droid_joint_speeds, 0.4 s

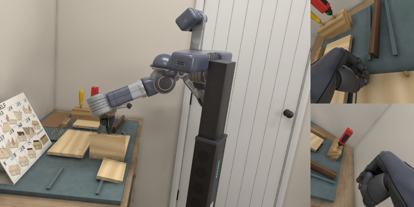R joints 98 38 -67 121 68 -69 -20, 442 -309 256, 40 14 -91, 85 31 42, 0, tips 21 44 80, 18 48 125, 6 44 75, -10 40 66, -22 39 60. L joints 44 66 -107 98 44 -45 35, 476 70 62, -3 -2 -100, -82 58 1, 0, tips 15 -40 124, 24 -54 125, 6 -51 125, -9 -41 64, -21 -39 57. Torso joints 683. Base. Camera -563 1378 678, 48 -84 -25, -85 -52 10

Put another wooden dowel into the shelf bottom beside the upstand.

[0.00, 0.00, 0.00, 0.00, 0.00, 0.00, 0.00, 1.00, 0.000, 0.000, 0.000, 0.000, 0.000, 0.000, 0.000, 0.000, 0.000, 0.000, 0.000, 0.000, 0.000, 0.000, 0.000, 0.00, 0.00, 0.00, 0.00, 0.00, 0.00, 0.00, 0.79, -0.001, 0.033, 0.002, 0.002, -0.029, 0.002, 0.000, -0.036, 0.003, -0.002, 0.000, 0.004, 0.000, 0.000, 0.004, 0.000, 0.000, 0.000, 0.000]
